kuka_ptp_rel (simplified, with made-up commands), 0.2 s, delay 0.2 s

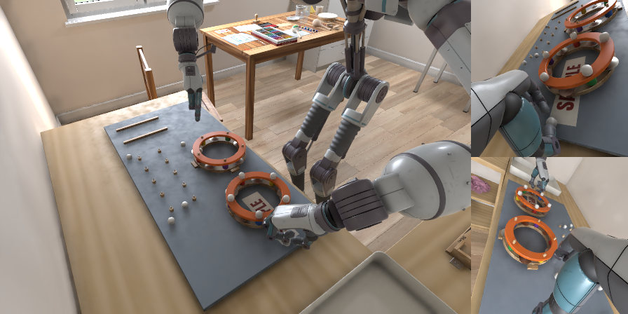R joints 118 62 -123 120 78 -26 -1, 579 -178 882, 1 2 -100, 49 87 2, 62, tips 22 1 153, 22 113 156, 8 55 93. L joints 43 62 -33 94 91 -54 -47, 647 406 788, 1 -2 -100, -57 82 -3, 12, tips 24 -35 133, 26 -81 135, 9 -54 92. Torso joints 487. Base. Camera 989 676 1428, -43 -63 -64, -82 57 -1

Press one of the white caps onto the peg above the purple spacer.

R: PTP_REL {A1 -0.01, A2 -0.10, A3 0.01, A4 -0.08, A5 0.04, A6 -0.01, A7 0.02}
R: GRIP(60.4)
R: SET_thumb({thumb_x 0.0, thumb_y -6.9, thumb_z -0.1})
R: SET_index({index_x -0.1, index_y 0.8, index_z -1.3})
R: SET_middle({middle_x 1.0, middle_y 0.0, middle_z 2.0})
L: PTP_REL {A1 -0.05, A2 -0.33, A3 -0.06, A4 -0.49, A5 -0.01, A6 0.07, A7 -0.41}
L: GRIP(11.7)
